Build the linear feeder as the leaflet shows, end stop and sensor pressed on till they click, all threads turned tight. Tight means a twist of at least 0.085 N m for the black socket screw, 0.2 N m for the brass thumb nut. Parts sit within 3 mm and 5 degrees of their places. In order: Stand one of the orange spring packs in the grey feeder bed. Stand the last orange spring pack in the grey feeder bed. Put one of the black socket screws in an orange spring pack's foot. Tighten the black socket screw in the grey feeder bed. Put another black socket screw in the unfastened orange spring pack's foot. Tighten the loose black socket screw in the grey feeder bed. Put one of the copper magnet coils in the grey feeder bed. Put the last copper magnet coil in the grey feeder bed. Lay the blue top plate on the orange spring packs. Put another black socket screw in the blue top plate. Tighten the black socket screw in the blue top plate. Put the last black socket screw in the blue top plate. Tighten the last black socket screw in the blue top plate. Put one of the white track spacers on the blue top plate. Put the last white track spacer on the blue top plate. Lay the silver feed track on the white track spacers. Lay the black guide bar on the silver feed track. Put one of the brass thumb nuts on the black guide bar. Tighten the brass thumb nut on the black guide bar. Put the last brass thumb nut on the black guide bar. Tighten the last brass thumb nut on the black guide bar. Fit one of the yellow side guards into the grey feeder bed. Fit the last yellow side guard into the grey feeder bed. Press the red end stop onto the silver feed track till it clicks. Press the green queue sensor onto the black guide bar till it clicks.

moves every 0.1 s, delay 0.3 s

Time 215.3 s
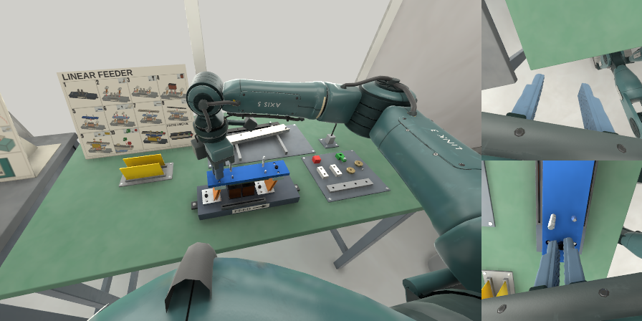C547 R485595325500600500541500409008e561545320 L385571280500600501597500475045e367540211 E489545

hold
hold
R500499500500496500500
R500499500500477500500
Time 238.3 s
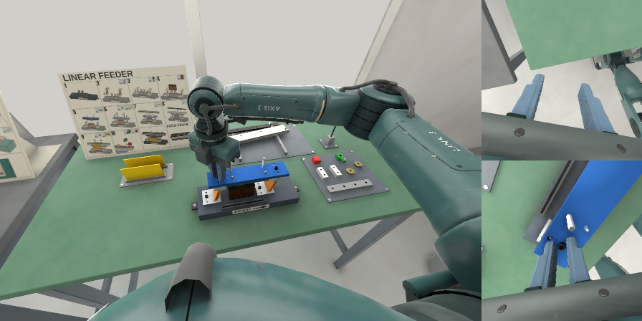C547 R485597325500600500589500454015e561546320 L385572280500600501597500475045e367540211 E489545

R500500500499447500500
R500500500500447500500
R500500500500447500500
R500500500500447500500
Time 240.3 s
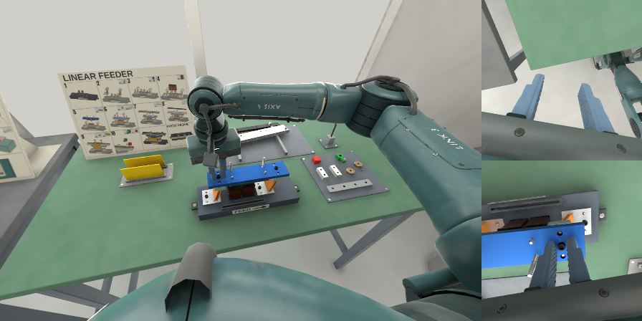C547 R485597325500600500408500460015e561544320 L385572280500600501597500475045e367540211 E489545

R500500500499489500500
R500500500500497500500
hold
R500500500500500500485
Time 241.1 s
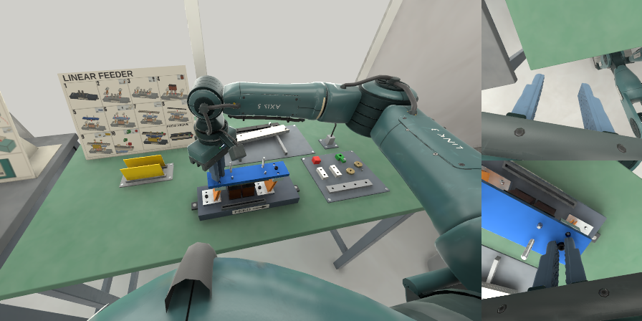C547 R485597325500600500441500420009e561544320 L385572280500600501597500475045e367540211 E489545

hold
R500500500500523500500
R500500500501546500500
R500500500501554500500
R500500500500554500500
R500500500500555500500
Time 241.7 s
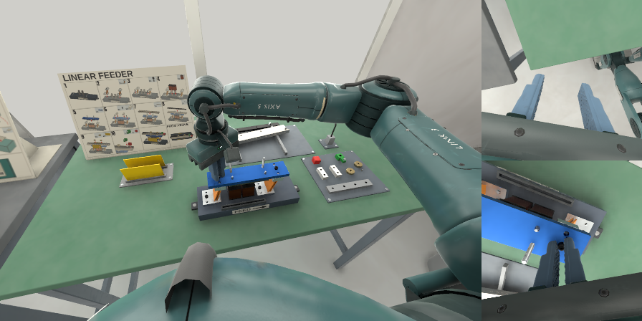C547 R485597325500600500423500436009e561544320 L385572280500600501597500475045e367540211 E489545

R500500500500554500500e500497500 Le500501500
R500500500501555499500
R500500500501555499500
R500500500500555500500
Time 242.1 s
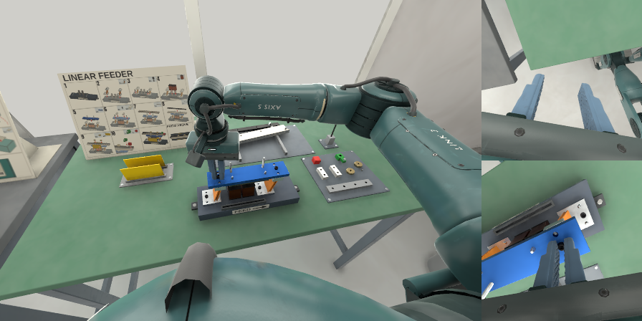C547 R485597325500600500401500513009e561545320 L385572280500600501597500475045e367540211 E489545

R500500500500554500500
R500500500501554500500
R500500500501555500500
R500500500500555500500
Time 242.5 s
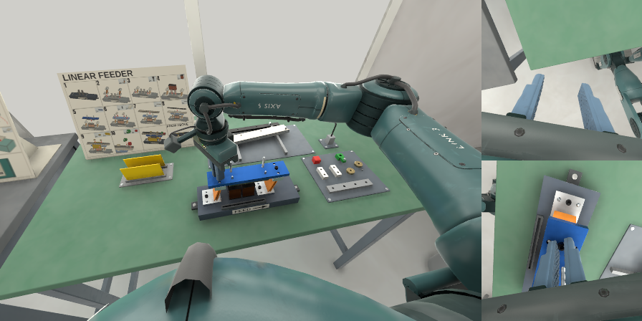C547 R485597325500600500443500582009e561544320 L385572280500600501597500475045e367540211 E489545

R500500500500554500500
R500500500501554499500
R500500500501555499500
R500500500500555500500
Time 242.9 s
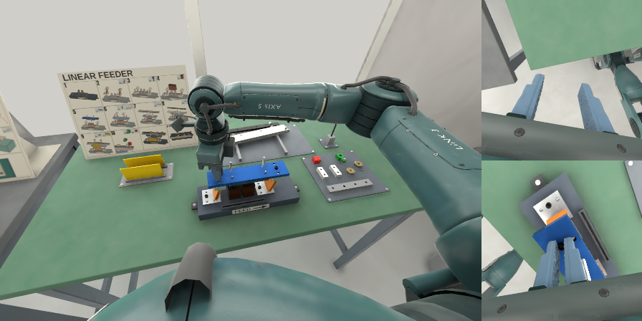C547 R485597325500600500522500597009e561545320 L385572280500600501597500475045e367540211 E489545

R500500500500555500500
R500500500500555500500
R500500500500488500500
hold
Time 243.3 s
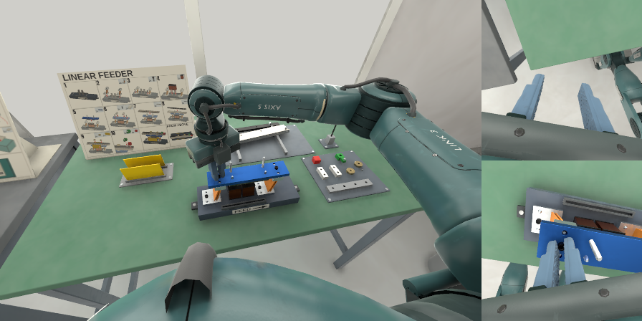C547 R485597325500600500587500549009e561545320 L385572280500600501597500475045e367540211 E489545

hold
hold
hold
R500500500500518500500
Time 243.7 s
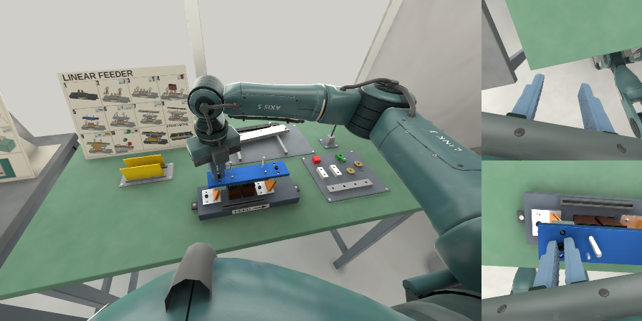C547 R485597325500600500587500549009e561545320 L385572280500600501597500475045e367540211 E489545

R500500500500535500500
R500500500500540500500
R500501500500541500500
R500501500500541499500
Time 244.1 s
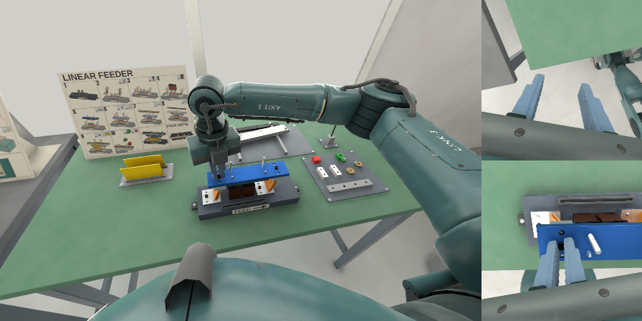C547 R485596325500600500594501533009e561545320 L385572280500600501597500475045e367540211 E489545

R500501500500542499500
R500501500500542500500
R500501500500539500500
R500501500500525500500
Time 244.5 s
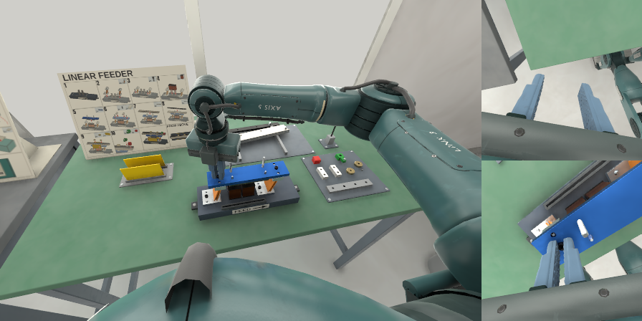C547 R485596325500600500596500472008e561546320 L385572280500600501597500475045e367540211 E489545

hold
hold
hold
R500501500500500499510
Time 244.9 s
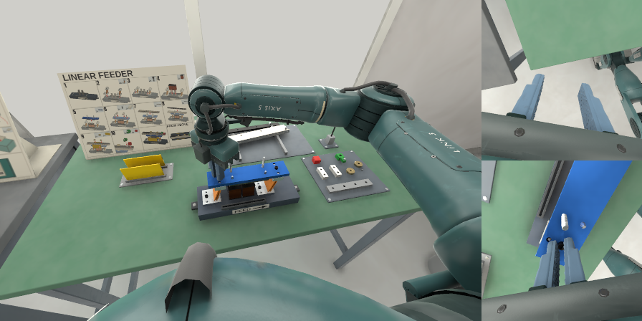C547 R485596325499600500574500433008e561547320 L385572280500600501597500475045e367540211 E489545

R500501500500500499509
R500500501500500500500
hold
R500496500
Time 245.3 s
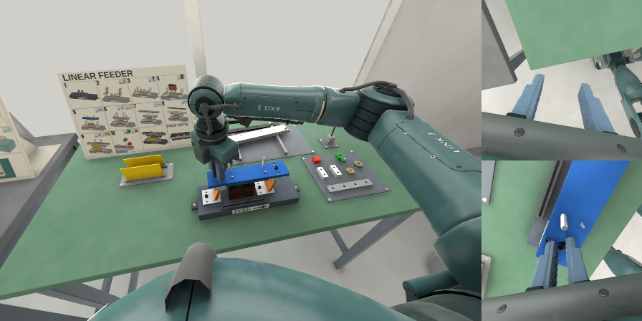C547 R485597325500600500574500433017e561547320 L385572280500600501597500475045e367540211 E489545

R500490500
R504479501500501500500
R511468503500502500500
R523465507500504500500
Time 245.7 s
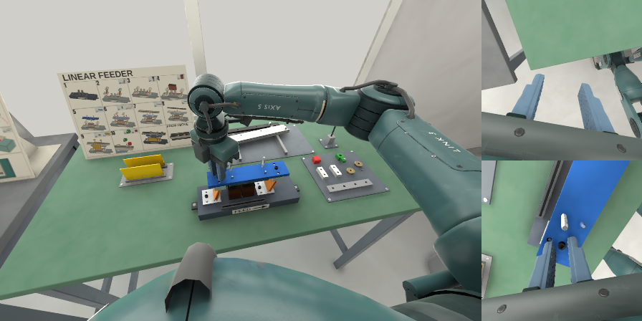C547 R485595325500600500574500433017e561546320 L385572280500600501597500475045e367540211 E489545

R539471511500507500500
R550482514500510500540
R554493516500510500540
R556502517499510500537
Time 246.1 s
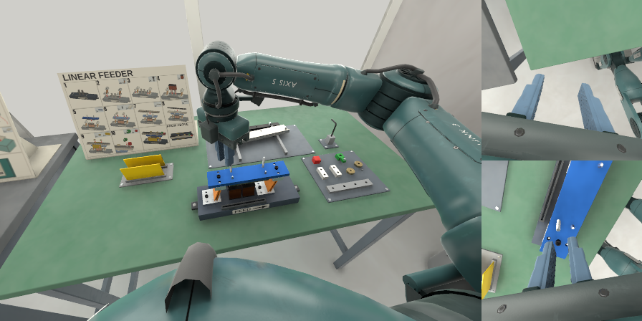C547 R493582327500600500571500429017e566540320 L385572280500600501597500475045e367540211 E489545

R556509517499511500500
R555513516500510499500
R554515516500510499500
R554518516500510500500
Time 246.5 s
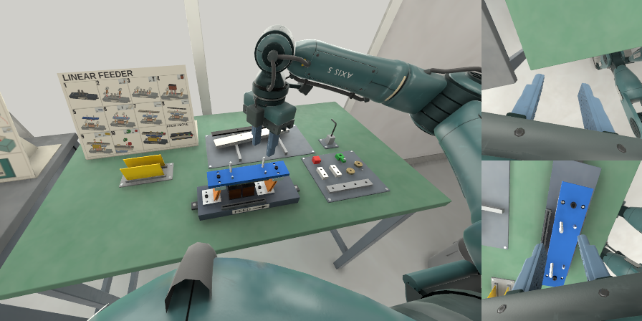C547 R517580335499600500559500419046e586540314 L385572280500600501597500475045e367540211 E489545

R553520516500510500500
R553523516500510499500
R552525515500510499500
R550527515500509500500e520502479
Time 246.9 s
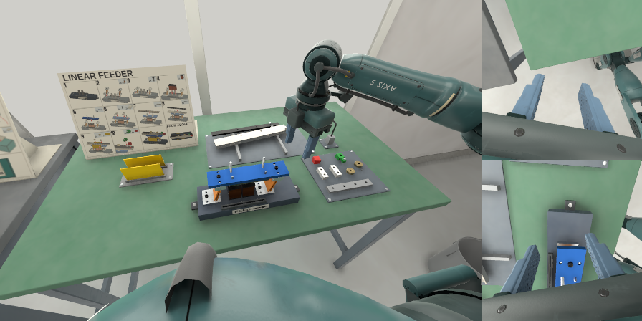C547 R541587342499600500545500411060e604543304 L385572280500600501597500475045e367540211 E489545

R549530515500509500500
R546532514501509499500
R540533511501508499500
R532531509500506500500
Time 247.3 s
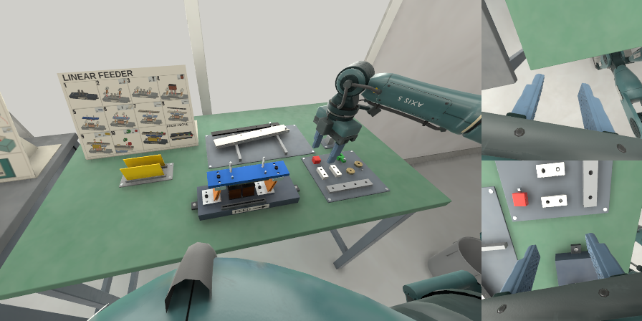C547 R564599349499600499532500405060e614546294 L385572280500600501597500475045e367540211 E489545

R523529507500504500500
R514523504
R506515502
R501508501
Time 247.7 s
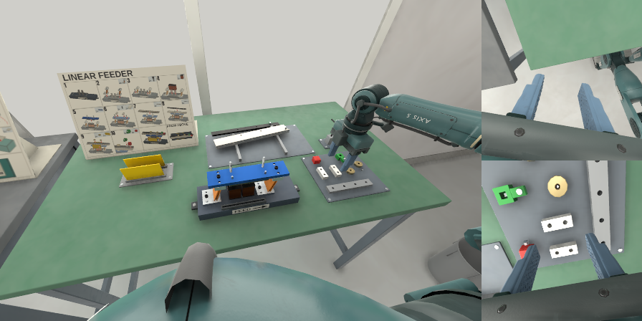C547 R580613354499600499521500402060e618549289 L385572280500600501597500475045e367540211 E489545

R500504500500501500500
hold
hold
hold
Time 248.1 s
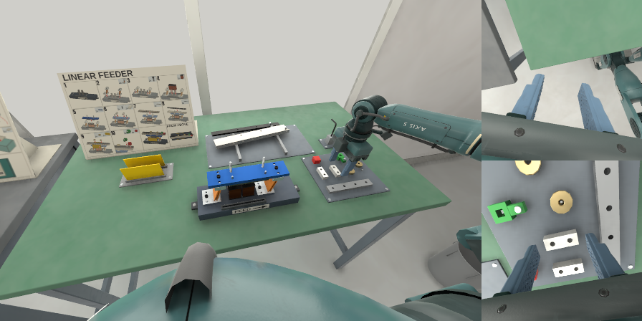C547 R583619355500600500520500402060e618551289 L385572280500600501597500475045e367540211 E489545

R499505500501499499495
R499511501
R499512501
R500510501
R500506500
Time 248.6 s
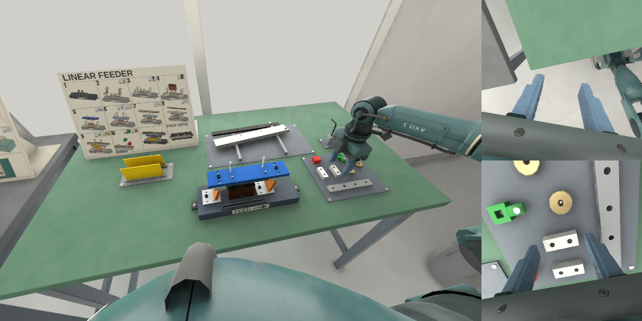C547 R583620354500600500520500402056e618551289 L385572280500600501597500475045e367540211 E489545

hold
hold
R500500500500500500480
hold
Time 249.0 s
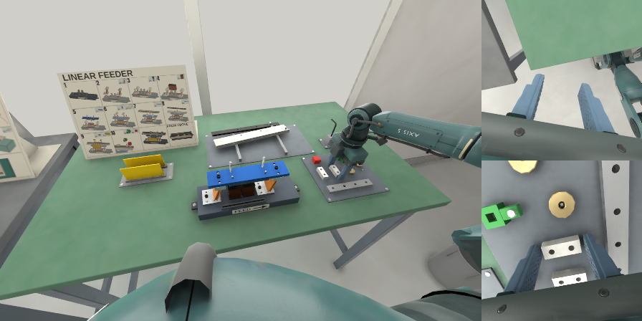C547 R583625355500600500520500402055e617553289 L385572280500600501597500475045e367540211 E489545

hold
hold
hold
hold
R500493500
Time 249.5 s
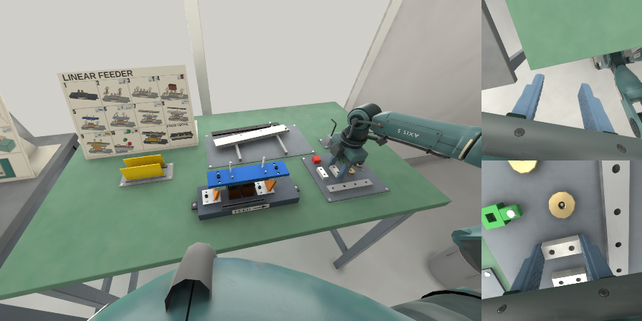C547 R583625355500600500520500402046e617553289 L385572280500600501597500475045e367540211 E489545

R499486500500499500500
R496477499500496500500
R492470497500492500500
R485466495500485500500
R477466493499477500500
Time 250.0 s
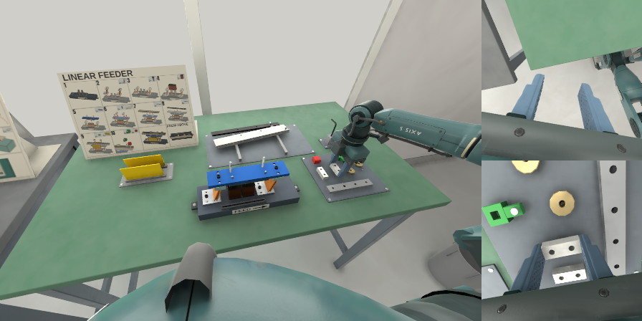C547 R582622355500600501521501402045e618552289 L385572280500600501597500475045e367540211 E489545

R472470491499472500500
R470474491499470500500
R470477491499469500500e492492511
R469480491500469501500e492493510
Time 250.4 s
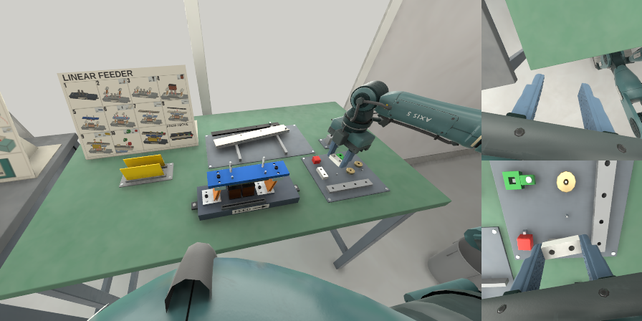C547 R576607353501600501543500410045e618548290 L385572280500600501597500475045e367540211 E489545

R468482490500469501500e491493511
R469483490500468500500e489495512
R468485490499468500500e488497513
R468486490499468500500
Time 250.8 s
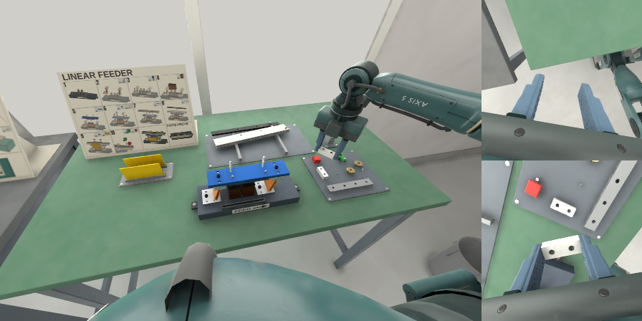C547 R563596348500600501579500439045e615545294 L385572280500600501597500475045e367540211 E489545

R468487491500468500500
R468487491500467501500
R468489490499467501500
R468490490500467500500
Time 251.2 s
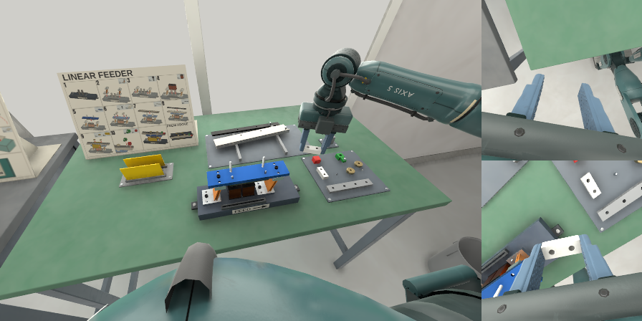C547 R548590344501600500599499484045e609543300 L385572280500600501597500475045e367540211 E489545

R467491490500467500500
R467491490500468500500
R468492490500468500500
R468493490499467501500
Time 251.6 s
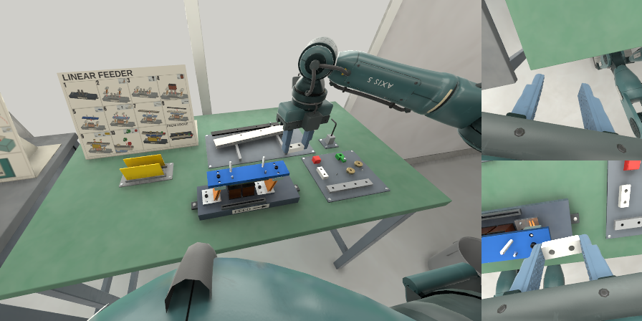C547 R534584339500600500594499534045e601542306 L385572280500600501597500475045e367540211 E489545

R467494490499467501500
R467495490500467500500e472495512
R467497490500467500500e474494510
R468499490500467501500
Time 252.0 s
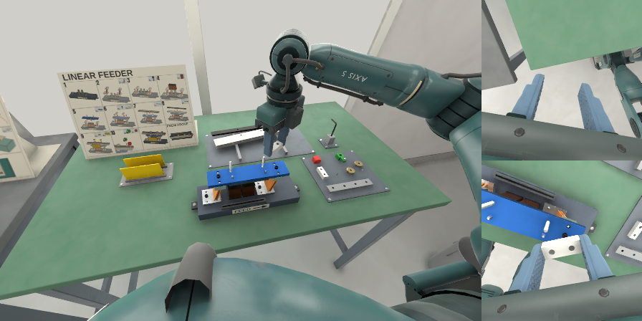C547 R520581335500600500566500575045e590541312 L385572280500600501597500475045e367540211 E489545

R469502491500469501500
R472504492500472500500
R478507493500477500500
R484509495500483500500
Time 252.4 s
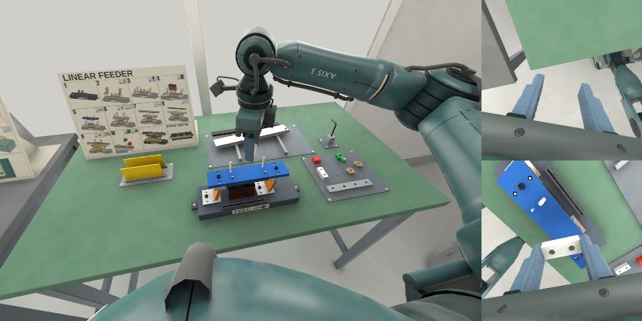C547 R505580330500600500520500598045e578539317 L385572280500600501597500475045e367540211 E489545

R491510497500490500500
R496509499500495500500
R498506499
hold
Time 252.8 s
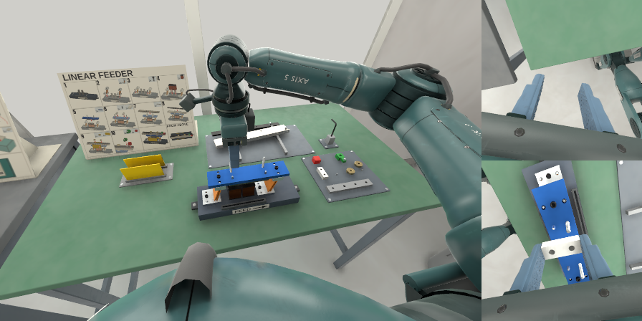C547 R495582327500600500484500599045e569540319 L385572280500600501597500475045e367540211 E489545

R500500500
hold
hold
hold
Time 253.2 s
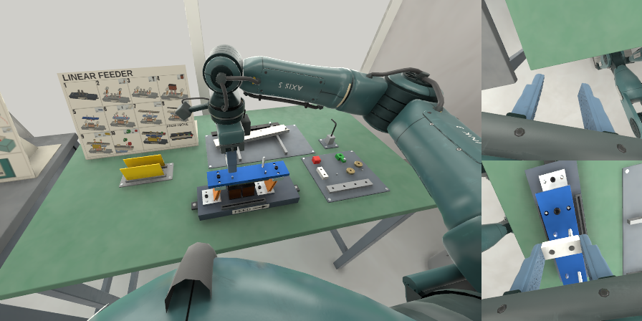C547 R494585326500600500480500598045e568542320 L385572280500600501597500475045e367540211 E489545

hold
R500502501
R501504501
R501505501
R500505501
R500506500
R500506500
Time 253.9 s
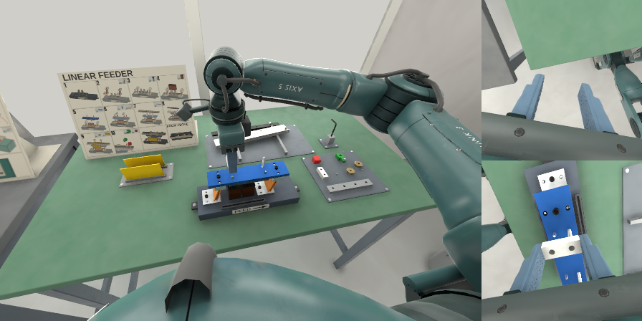C547 R494586327500600500480500598045e568542319 L385572280500600501597500475045e367540211 E489545

R500506500
R500505500
R500505500
R500505500
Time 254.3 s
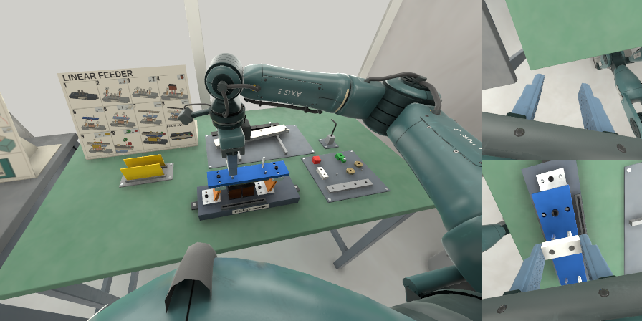C547 R494589327500600500480500598045e568543319 L385572280500600501597500475045e367540211 E489545

R500505500
R500505500
R500505500
R500506500
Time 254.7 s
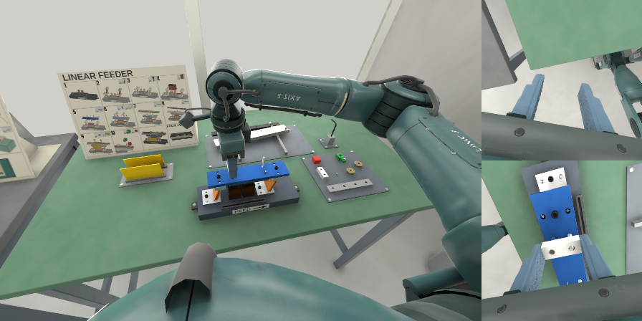C547 R494591327500600500480500598045e569544319 L385572280500600501597500475045e367540211 E489545

R500506500
R500505500
R500505500
R500505500
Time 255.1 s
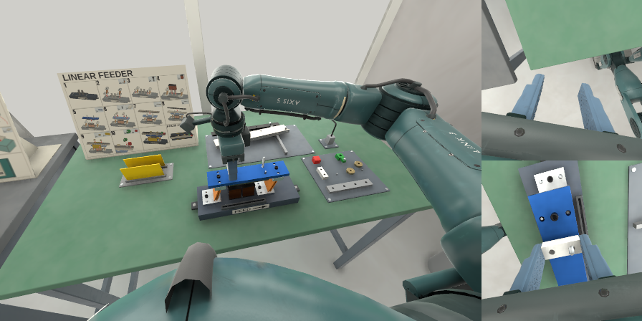C547 R494593327500600500480500598045e569546319 L385572280500600501597500475045e367540211 E489545

R500504500
R500503500
R500503500
R500503500
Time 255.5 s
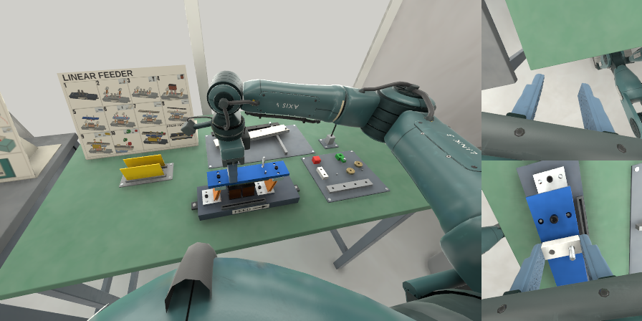C547 R494596327500600500480500598045e569547319 L385572280500600501597500475045e367540211 E489545

hold
R500503500499500500500
hold
hold
R500500500500500500500
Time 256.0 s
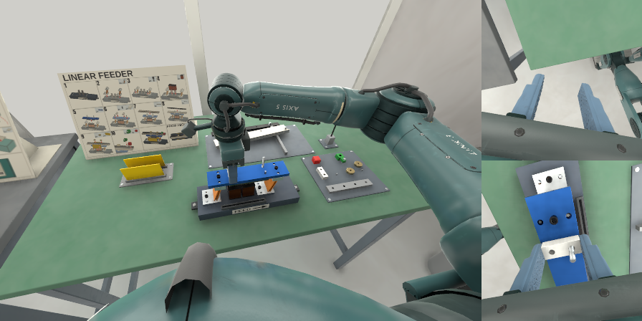C547 R494596327500600501480499598045e569547319 L385572280500600501597500475045e367540211 E489545

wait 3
R500500500500500500510
R500500500500500500509
hold
hold
R500498500
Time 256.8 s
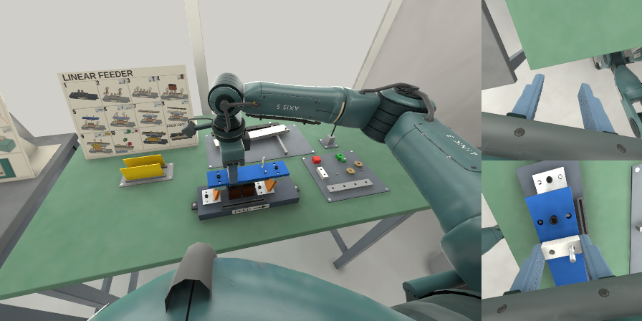C547 R494596327500600501480499598046e569547319 L385572280500600501597500475045e367540211 E489545

R500494500
R502489500499499500500
R507485502
R516484506
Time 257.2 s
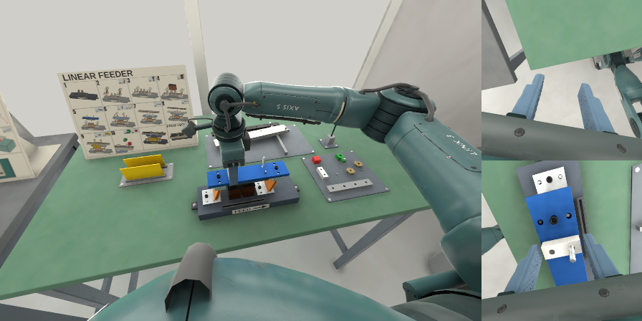C547 R494596327500600501480499598054e569547319 L385572280500600501597500475045e367540211 E489545

R530487510
R543492514
R550498516
R553502517
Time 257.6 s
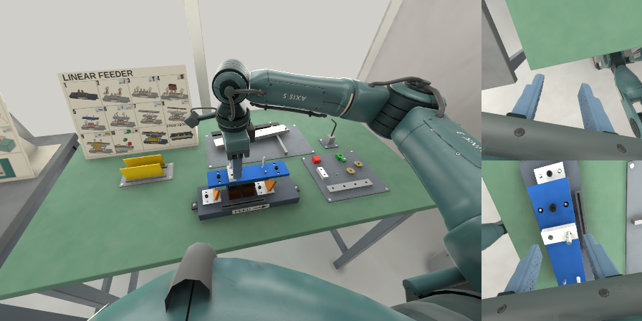C547 R498590328500600500479500598054e572544319 L385572280500600501597500475045e367540211 E489545

R553505517
R552509517
R552512517
R552514517
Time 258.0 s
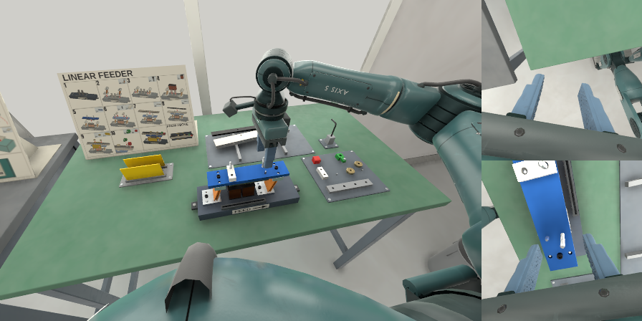C547 R518588335500600500479500598054e590544313 L385572280500600501597500475045e367540211 E489545

R551517516
R548521516
R547526516
R542529514
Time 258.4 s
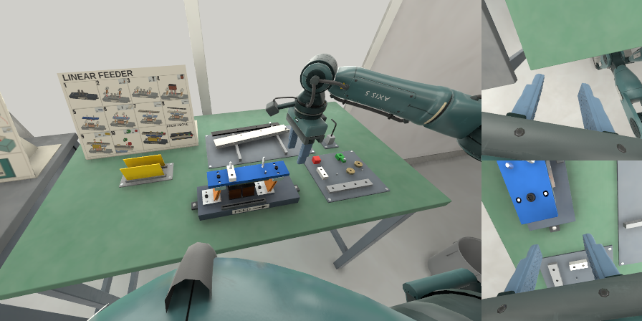C547 R542593343500600500479500598054e605546303 L385572280500600501597500475045e367540211 E489545

R535531511
R526531508
R516529505e502504497
R508523503
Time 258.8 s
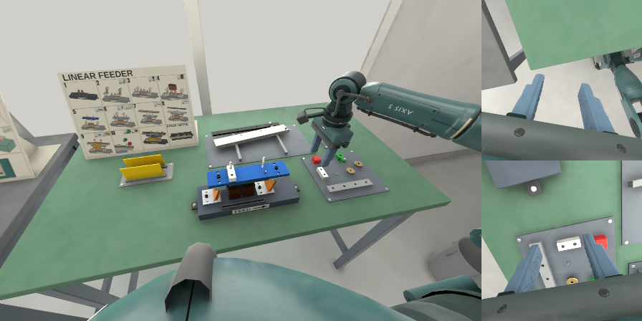C547 R562604350500600500479500598054e614549294 L385572280500600501597500475045e367540211 E489545

R503515501
R501509500
hold
R499501500
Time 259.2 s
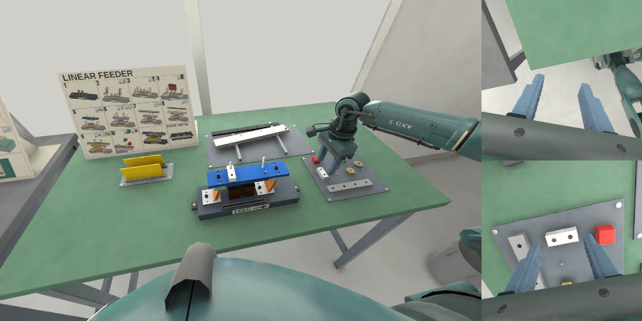C547 R570617352500600500479500598054e615551292 L385572280500600501597500475045e367540211 E489545

hold
hold
R500506500500501500497
R500512500
